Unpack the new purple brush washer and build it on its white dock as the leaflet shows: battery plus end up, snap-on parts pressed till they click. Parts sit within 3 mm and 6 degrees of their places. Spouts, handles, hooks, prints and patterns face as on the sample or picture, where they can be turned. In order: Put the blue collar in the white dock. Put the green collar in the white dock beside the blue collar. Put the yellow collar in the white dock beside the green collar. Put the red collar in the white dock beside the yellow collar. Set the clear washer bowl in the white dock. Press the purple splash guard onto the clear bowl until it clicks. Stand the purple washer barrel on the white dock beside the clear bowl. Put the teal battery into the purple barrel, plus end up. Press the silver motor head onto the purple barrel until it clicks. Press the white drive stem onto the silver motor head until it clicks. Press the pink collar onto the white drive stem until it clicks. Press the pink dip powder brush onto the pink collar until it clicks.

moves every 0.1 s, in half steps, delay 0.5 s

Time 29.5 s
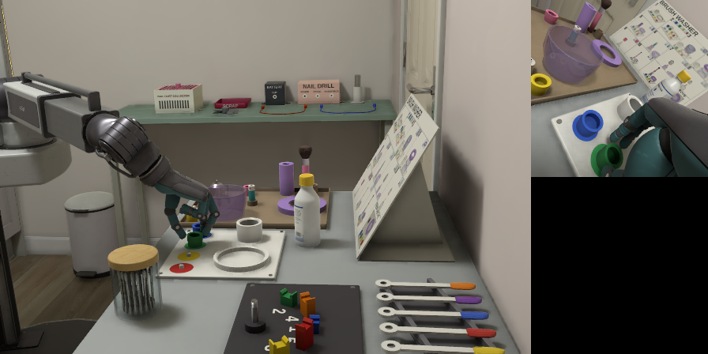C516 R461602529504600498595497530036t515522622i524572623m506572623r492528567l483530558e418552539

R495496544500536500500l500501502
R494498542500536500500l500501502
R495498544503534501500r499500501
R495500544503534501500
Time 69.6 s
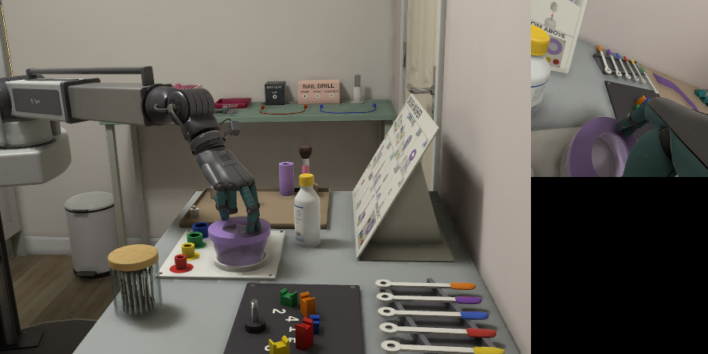C516 R485591509501600501564500423073t515504622i524591623m506592623r491531578l482532570e446544544

R505474523498502501500t500501500
R512470545498504501500
R518478576500506500500
R524490599500508500500m501500500
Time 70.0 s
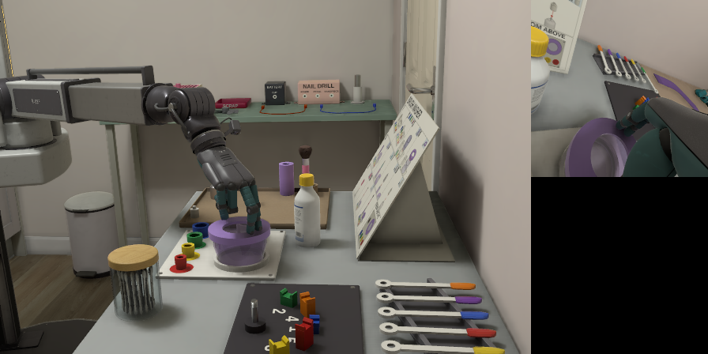C516 R485590509501600501564500423078t515501622i524593622m506593623r491531578l482532570e446542544

R527498611500510500500
R527500609500510500500
R528502613501508502500
R527502611501508502500
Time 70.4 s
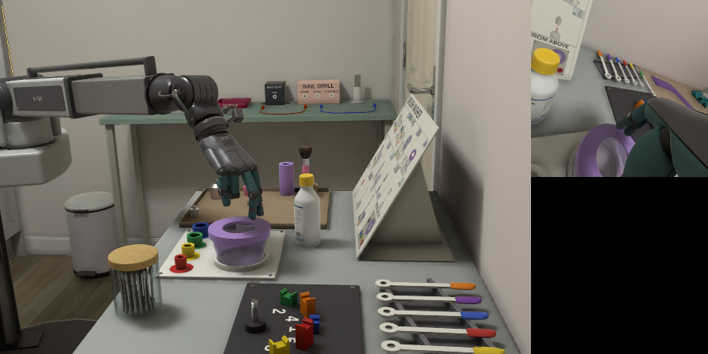C516 R487585518501600500562500421077t515501622i524593622m506594623r491531578l482532570e447538553

R527502611500508500500
R527502609500508500500
R527502609503510501500
R526502610503510501500
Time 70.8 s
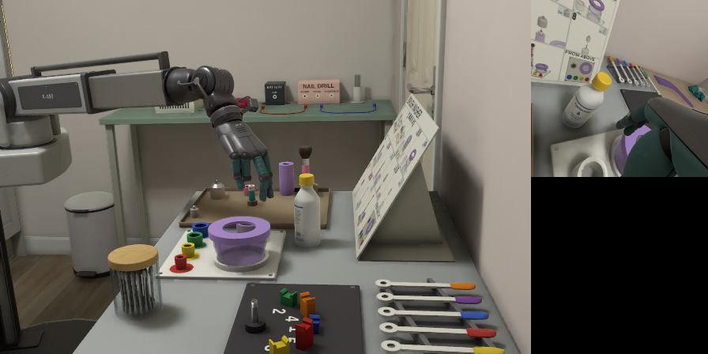C516 R492585541500600500556500417077t515501622i524593622m507594623r491531578l482532570e452538576

R527502611500508500500
R527502609500508500500
R527502609501508502500
R527504611501508502500
